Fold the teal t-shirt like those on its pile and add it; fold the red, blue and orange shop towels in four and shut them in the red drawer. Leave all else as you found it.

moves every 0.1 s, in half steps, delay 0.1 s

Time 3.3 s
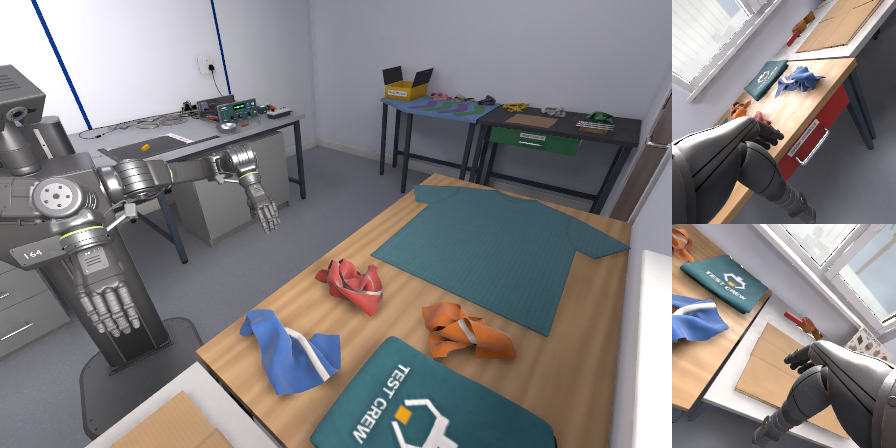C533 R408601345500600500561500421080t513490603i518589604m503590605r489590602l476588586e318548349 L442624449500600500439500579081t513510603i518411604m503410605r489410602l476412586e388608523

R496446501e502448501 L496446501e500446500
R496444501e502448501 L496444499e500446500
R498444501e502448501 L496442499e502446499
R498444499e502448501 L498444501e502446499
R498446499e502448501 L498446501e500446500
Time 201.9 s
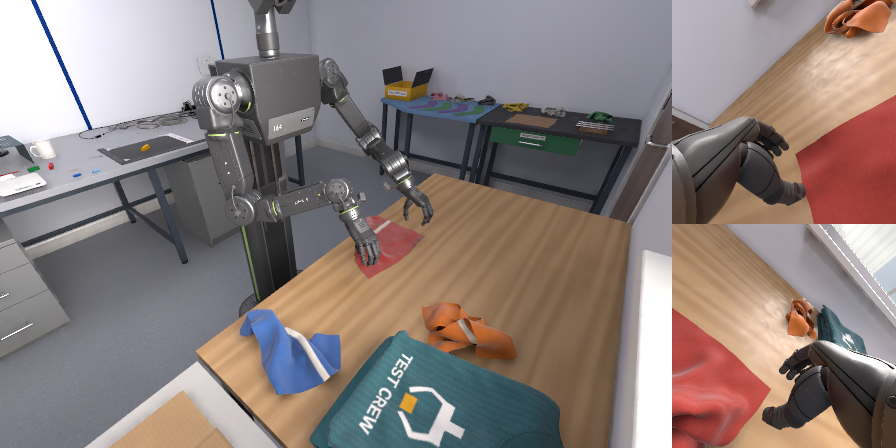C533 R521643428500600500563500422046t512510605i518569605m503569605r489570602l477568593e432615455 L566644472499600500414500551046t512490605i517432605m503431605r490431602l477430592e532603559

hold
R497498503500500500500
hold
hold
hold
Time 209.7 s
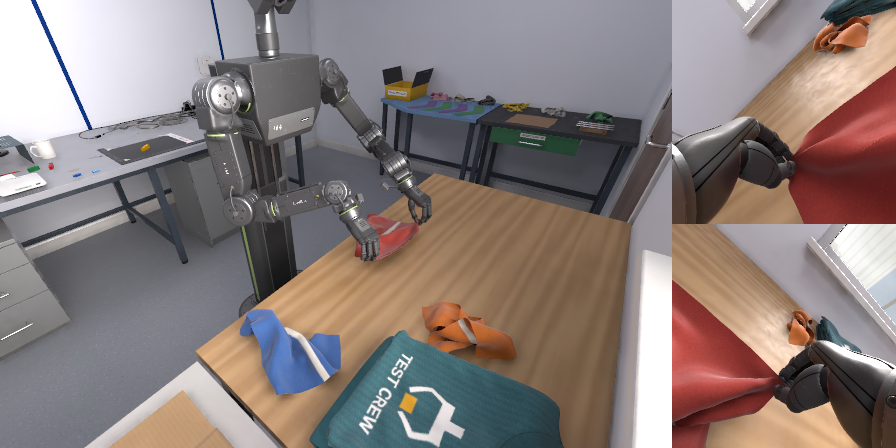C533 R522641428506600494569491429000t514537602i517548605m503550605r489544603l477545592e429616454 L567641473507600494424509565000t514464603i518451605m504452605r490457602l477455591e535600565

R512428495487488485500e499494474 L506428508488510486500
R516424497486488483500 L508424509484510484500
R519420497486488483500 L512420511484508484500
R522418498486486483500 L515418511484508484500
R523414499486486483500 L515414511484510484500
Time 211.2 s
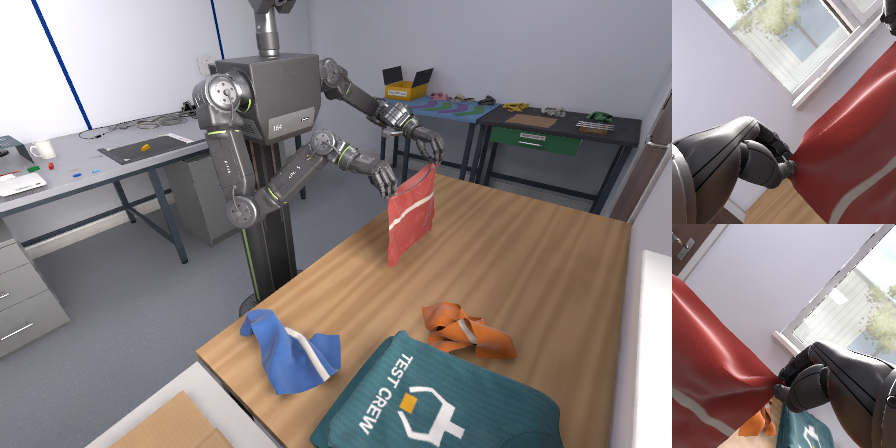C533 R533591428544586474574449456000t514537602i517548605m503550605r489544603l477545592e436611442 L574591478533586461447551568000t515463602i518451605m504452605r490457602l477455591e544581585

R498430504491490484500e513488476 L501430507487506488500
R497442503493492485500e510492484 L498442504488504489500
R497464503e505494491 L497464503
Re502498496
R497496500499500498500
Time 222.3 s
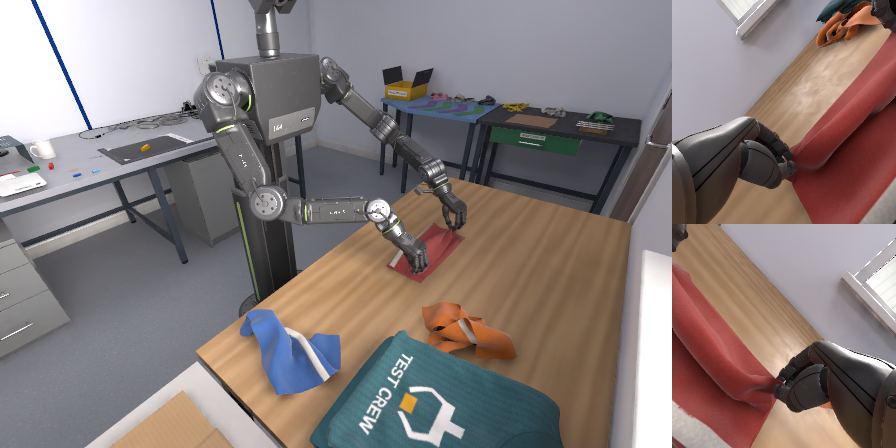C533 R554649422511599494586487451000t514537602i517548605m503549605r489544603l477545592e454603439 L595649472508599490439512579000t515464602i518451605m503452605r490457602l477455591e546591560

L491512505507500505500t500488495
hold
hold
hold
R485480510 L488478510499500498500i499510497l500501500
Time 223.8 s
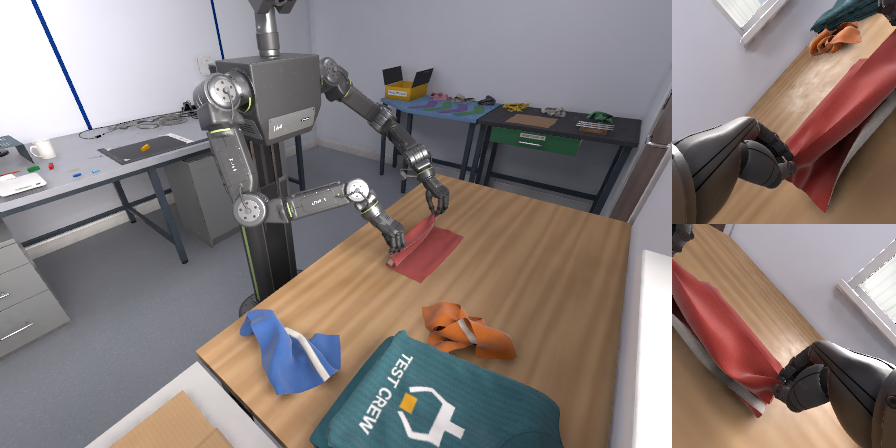C533 R539640435509599495587489451000t514537602i517548605m503549605r489544603l477545592e440609439 L582640484507599492439511579000t515464603i517451605m503452605r490458602l477456591e545586577

R447494542 L445494543
R457496533 L456496534
R470498523 L468496524
R486500509 L486498509
R500500497 L500500497
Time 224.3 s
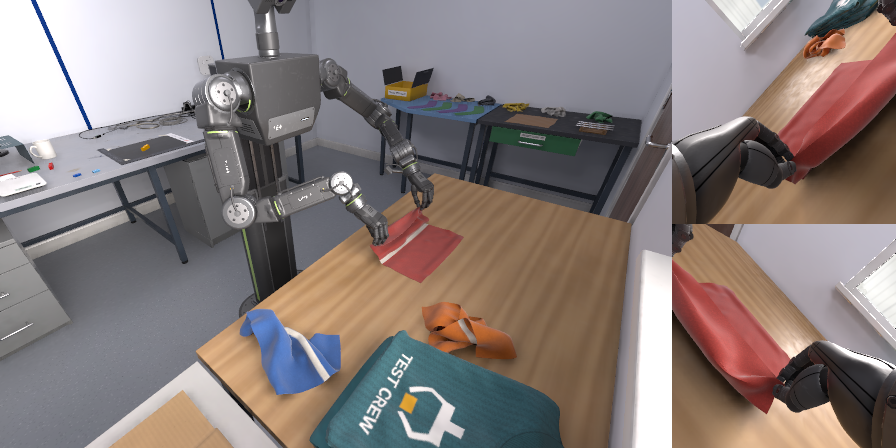C533 R529639443509599495587489451000t514537602i517548605m503549605r489544603l477545592e431612442 L572639492507599492439511579000t515464603i517451605m503452605r490458602l477456591e541583587

R514502486 L514500486
R523502478 L523502478
R531502471 L531504471
R535502470e534488485 L535502468
R537504469 L535502468
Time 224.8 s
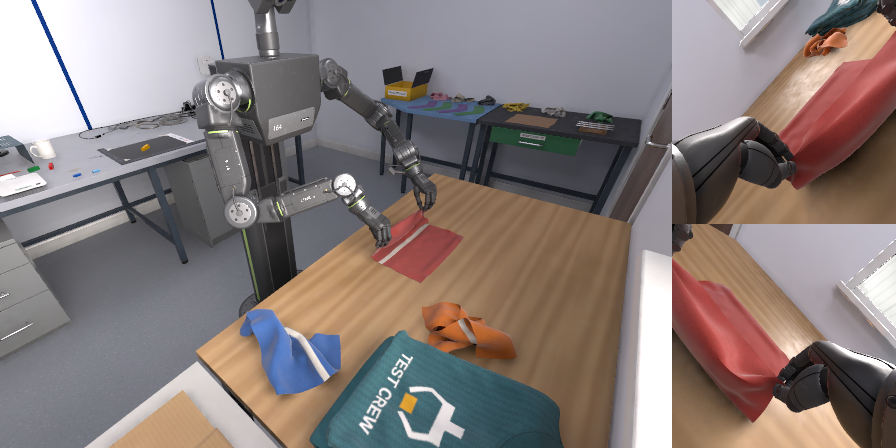C533 R532640441509599495587490451000t514537602i517548605m503549605r489544603l477545592e434611442 L575640489506599492439510579000t515464603i517451605m503452605r490458602l477456591e542584584

R535504468 L535504470
R534506469500500500500 L534506472
R531508471501500502500 L531510471501500502500
R532514473 L531514471
R529516473501500502500 L529516473503500500500
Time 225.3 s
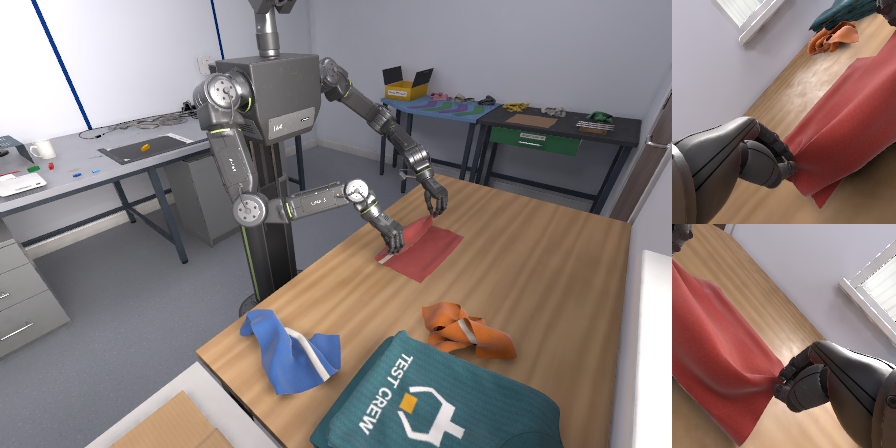C533 R540642434508600495587491451000t514537602i517548605m503549605r489544603l477545592e441609439 L583642483506600492439510579000t515464603i517451605m503452605r490458602l477456591e545587576

R528520474503500503500 L529518476503500500500
R525520477 L525520477504500502500
R522520479503500503500 L522520479504500502500
R519518482502500506500 L520518480505500503500
R517518486502500506500 L517518483505500503500
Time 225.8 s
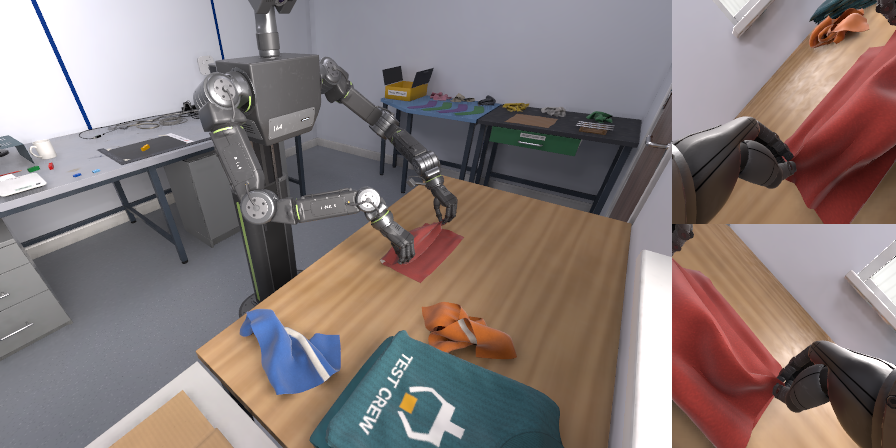C533 R546646429506600497587493451000t514537602i517548605m503549605r489544603l477545592e448606438 L589646478504600495439507579000t515464603i517452605m503452605r490458602l477456591e547588567

R515520487502500506500 L514518486505500503500
R512522487504500505500 L511520488505500503500
R509520489505500506500 L509518489507500505500
R505512493 L505514493
Ri500490496
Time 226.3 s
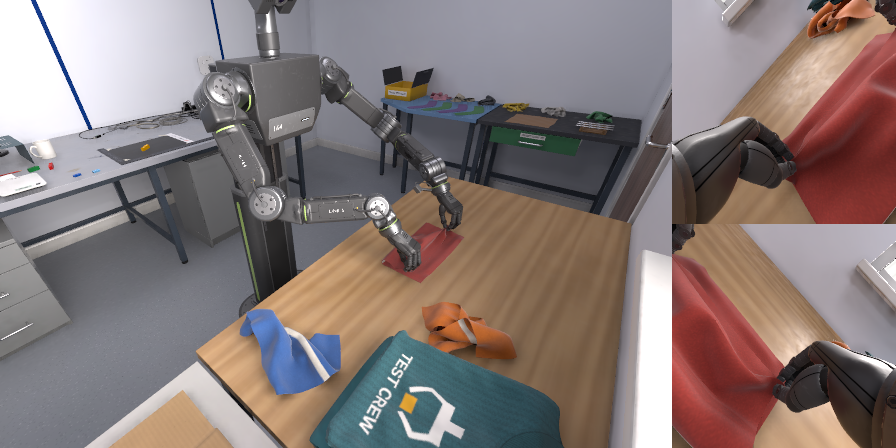C533 R550651426501600500587499451000t514537602i517548605m503549605r489544603l477545592e453604439 L592651475501600499439501579000t515464603i517452605m503453605r490458602l477456591e548589560

hold
hold
R499504498 L499504498
R502510496 L502510499
R503514495 L503514497
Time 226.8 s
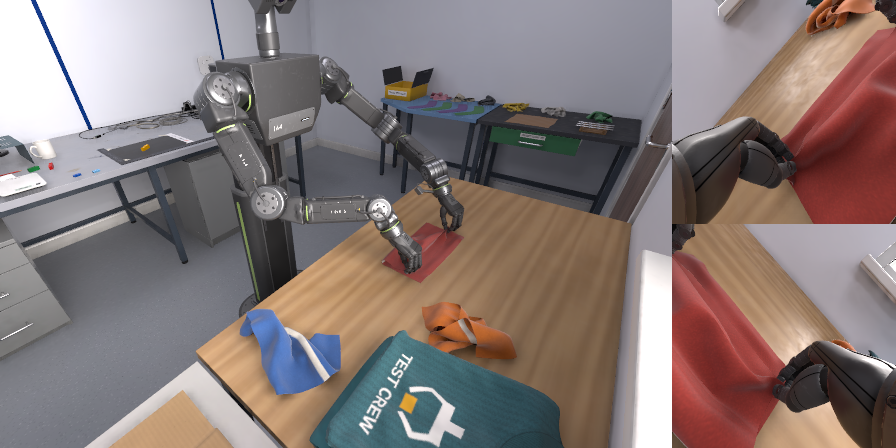C533 R550652426500600500587500451000t514537602i517548605m503549605r489544603l477545592e454603439 L593652474500600500439500579000t515464603i517452605m503453605r490458602l477456591e548589559

R505514496 L503512497
R503510497 L500508497
R500506497 L500506497
R500502497t500507498i500493498m501496499r500501500l500501500 Lt499492497i500507497m500503499r500498500l500499500
R502502496t499497501i500499499m501500500r500505500l500505500 L500504497t498501500i500502499m500499500r500494500l499494500
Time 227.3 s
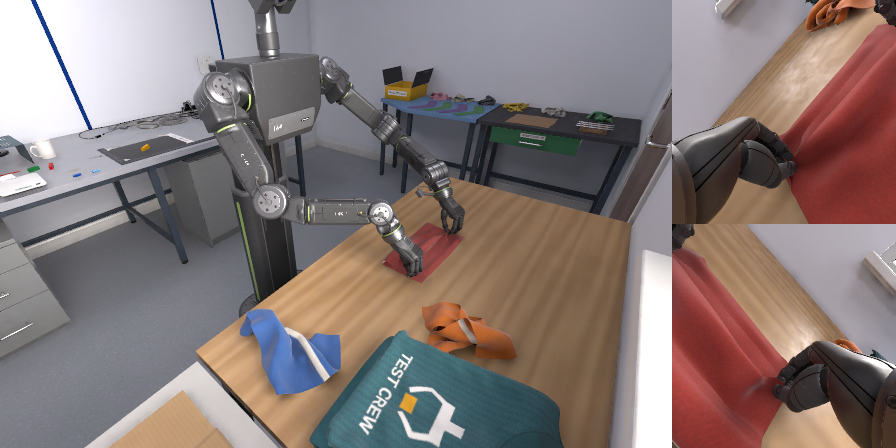C533 R551654425500600500587500451000t514537602i517548605m503549605r489544603l477545592e456603439 L594654474500600500439500579000t515464603i517451605m503452605r490458602l477456591e547590557

Rt498490502i501503500m500503500r500507499l499507500 L499504496t498509502i500497500m500496501r500493500l500493500
R503500497m500502500r500506500l500506500 L500502494i500498500r500493500l500494500
R503500497t498488502i501507501m500506501r500507500l500507500 L502500496t498512501i500494500m500494500r500493500l500493500
R503500497t499491501m500505501r500504500l501504500 L502500496t498509501i500498500m500497500r500496500l500496500
R503500497t499489500i500509500m500508500r500505500l500506500 L502500496t498512501i500495500m500494500r500494500l500494500
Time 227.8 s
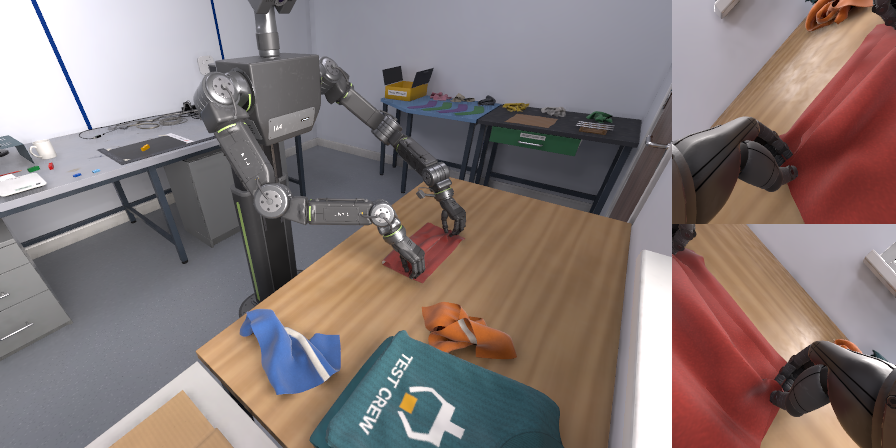C533 R552654424500600500587500451010t513528604i518551605m504551605r489551602l476553592e457602439 L594655473500600500439500579010t513471604i518448605m503449605r490449602l477447592e548590556

R503500497t499493500i500505500m499505500r500502500l500502500 L502500496t499510501i500498500m500497500r500497500l500497500
R505500496t500490500i499508500m499508501r500505500l500505500 L503500495t499512500i500495500m500495500r500495500l500495500
R505498496t500492500i499507500m500507501 L503500495t500509500i500497500m500498500r500497500
R506498495t500491500i500509500m500509501r500505500l500505500 L503500495t500509499i500495500m500496500r500495500l500495500
R506498495t500493500i500508500m500509500r500505500l500505500 L503498495t500507500m500496500
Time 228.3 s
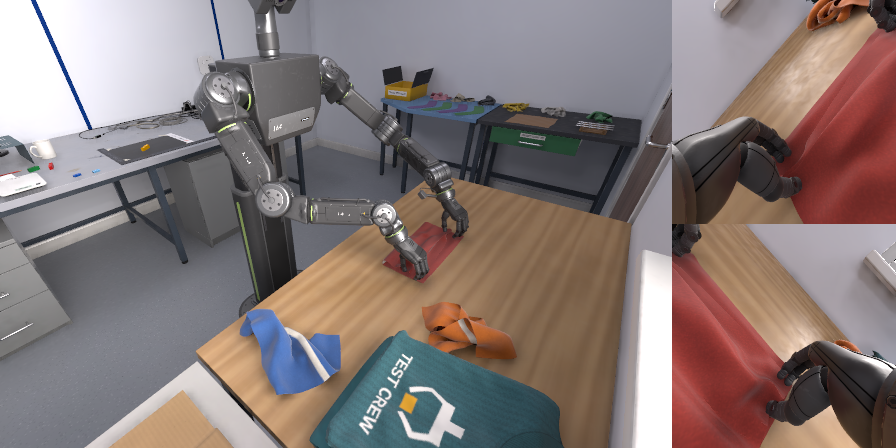C533 R553654424500600500587500451031t512516604i517561605m503560605r489558602l477560592e458601439 L595655472500600500439500579029t512484604i518442605m503442605r490442602l476440592e548590554

R506500495t501497500i500503500 L503498495t500507500i500496500m500495500r500496500l500496500
R505500496t501500500m500507499r500505500l500504500 L502498493t500506500i500495500m500495500r500496500l500496500
R505498496t501502500i500498500l500503500 L502498493t501505500i500496500r500496500l500496500
Rt500504500i501500500m500504500r500501500l500501500 L503498495t501505500i500495500m500496500r500496500l500496500
R503498497t500503500i500501500m500500501 L502498496t501503500r500497500l500497500
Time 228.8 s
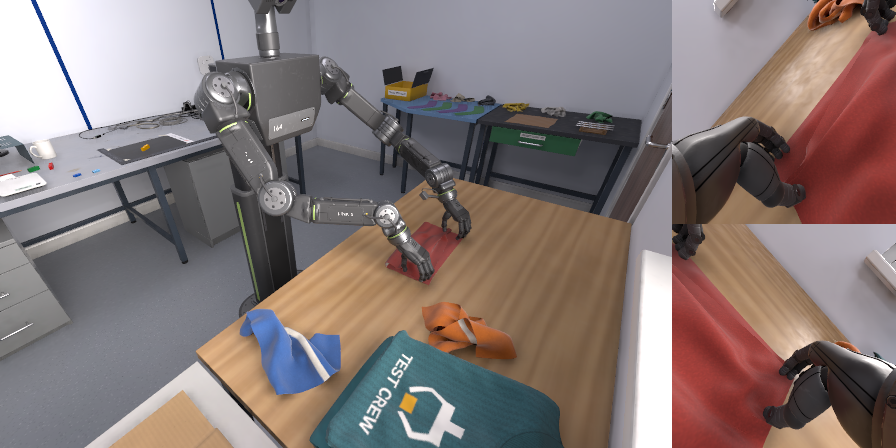C533 R555654423500600500587500451044t513511604i517566605m503570604r489565602l477567592e460600439 L597655470500600500439500579044t512492604i518436605m503436605r490435602l476434592e548590552

R503498497t500499500i500503500r500503500l500503500 L502498496t501503500i500496500m500496500r500496500l500496500
Rt500496500i500503500r500505500 Li500497500m500497500
Rm500499500l500504500 Lt500501500
Rt500497500l500503500 Lt500499500
L497498500t500498500m500499500
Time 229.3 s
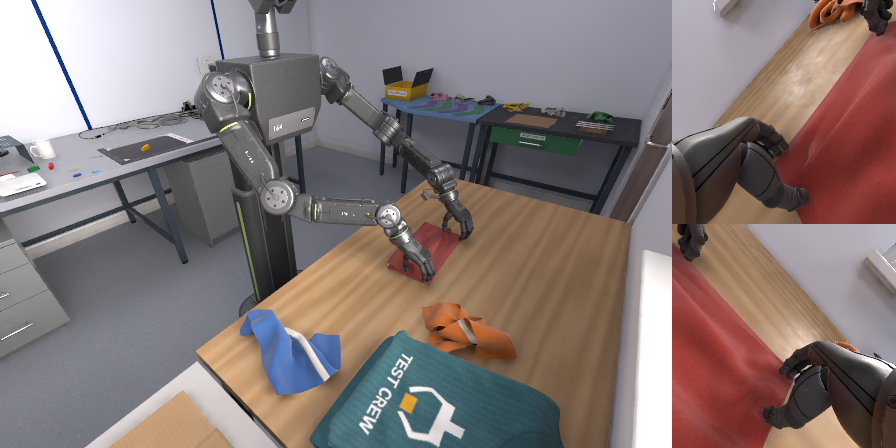C533 R556654422500600500587500451046t512511604i518569605m503570605r489569602l477570592e461600439 L597655470500600500439500579052t513496604i518431605m503431605r489431602l476429592e548590551

Lt500497500
R497498500 L497496500t500496501
R497494500 L497492500
R497488500 L497488500t499497500
R497476500 L497478500t499498500
R497466500 L497466500t500499500e512486508
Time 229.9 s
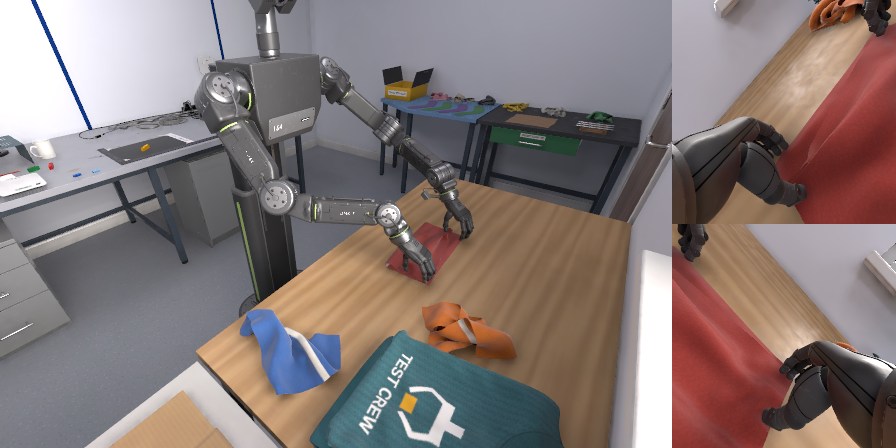C533 R556653422500600500587500451047t512509604i518569605m503570605r489570602l476572592e461600439 L597653469500600500439500579048t513491605i518431605m503430605r489430602l476429592e548590551

R497452500 L498452501
R497442500 L498442501
R497432500e500488482 L497430500
R498428501e502486480 L497426500
R497446500 L497446500
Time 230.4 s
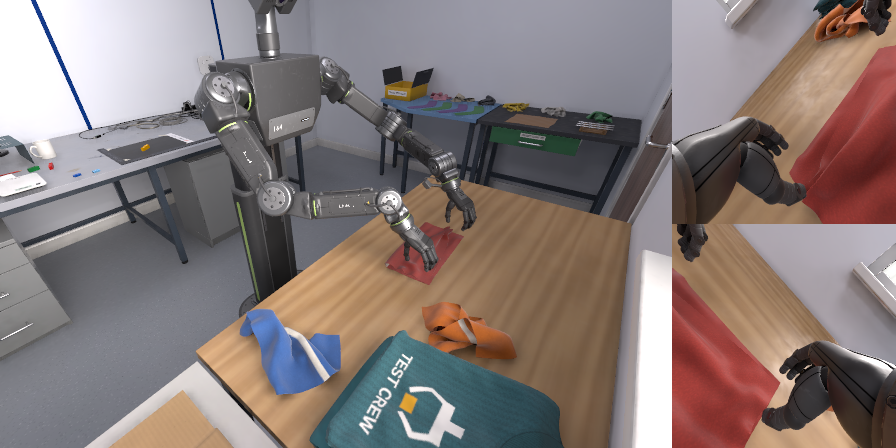C533 R556641422500600500587500451048t512509604i518569605m503570605r489570602l476572592e460598436 L597641469500600500439500579048t513490605i518431605m503430605r489430602l476429592e552585555

L497470500
R497490500
hold
hold
L475510521503500503500
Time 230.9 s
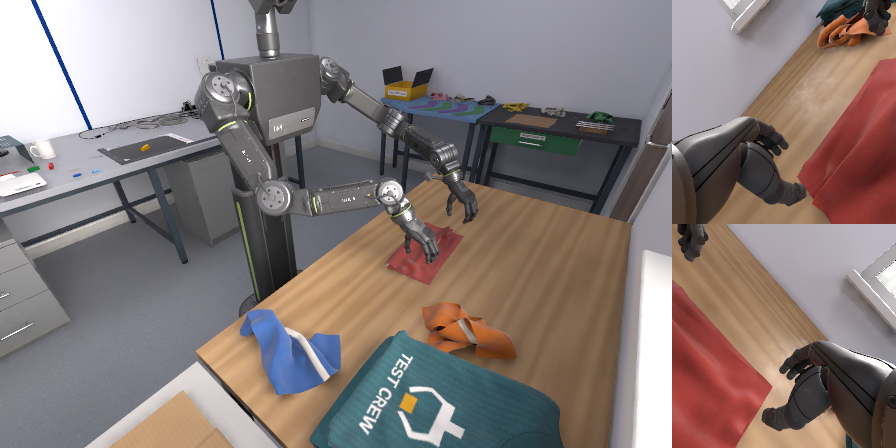C533 R556637422500600500587500451048t512509604i518569605m503570605r489570602l476572592e460598435 L597637469500600500439500579048t513490605i518431605m503430605r489430602l476429592e552584556

L454522539504498505500
L440530550508498506500
L442532549509500508500
L451532541509500508500
L460532533509500508500
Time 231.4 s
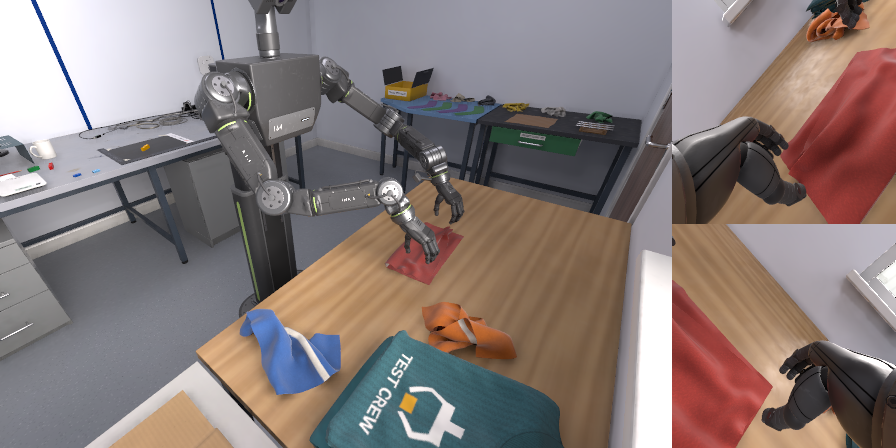C533 R556637422500600500587500451048t512509604i518569605m503570605r489570602l476572592e460598435 L587643478496600505439494579048t513490605i518431605m503430605r489430602l476429592e550585565

L470530523509500508500
L479528515509500508500
L490528506
L497530500
L503528495
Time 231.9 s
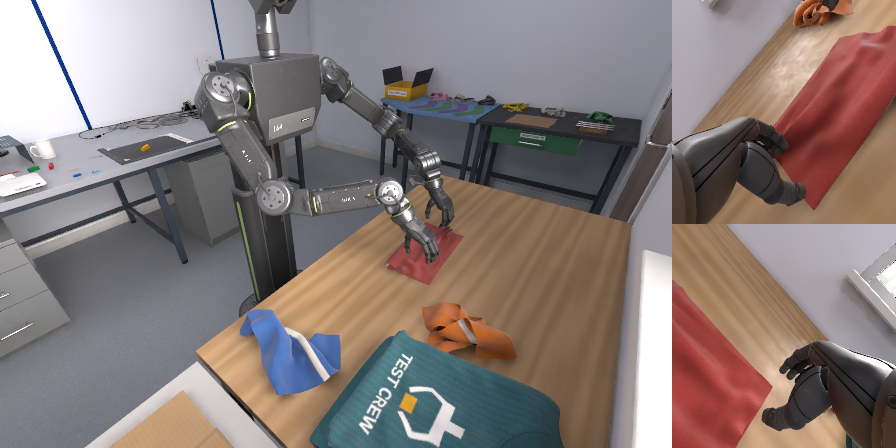C533 R556637422500600500587500451048t512509604i518569605m503570605r489570602l476572592e460598435 L584649482491599510439487578048t513490605i518430605m503430605r489430602l476429592e549587565

L506522492
L509512489
L511504488
L514498486500500500500
L516498484
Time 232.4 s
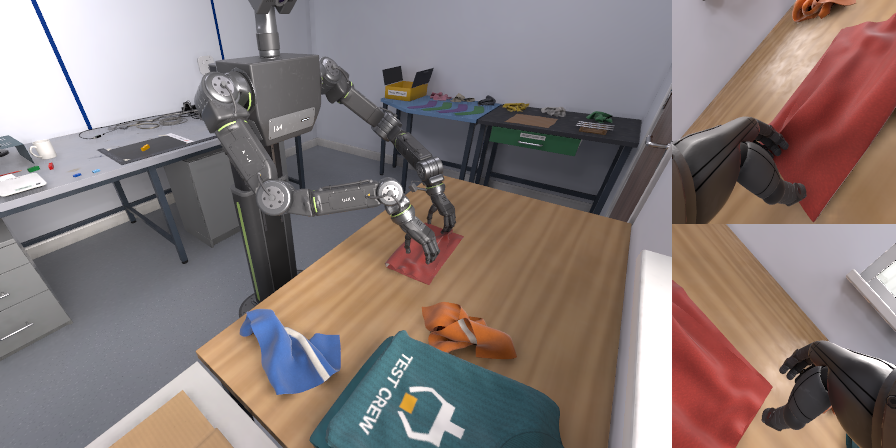C533 R556637422500600500587500451048t512509604i518569605m503570605r489570602l476572592e460598435 L586653480491599510439486578048t513490605i518431605m503430605r489430602l476429592e548588562

L517498480
L519498479
L520496478
L520498478
L522498479
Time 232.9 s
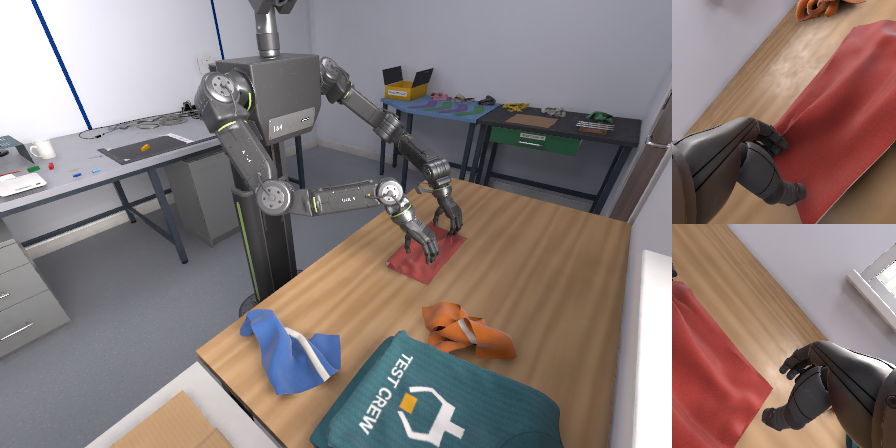C533 R556637422500600500587500451048t512509604i518569605m503570605r489570602l476572592e460598435 L590653476491599510439486578048t513490605i518431605m503430605r489430602l476429592e549588556

L522498479
L522498479
L520496478
L519498482
L517496483
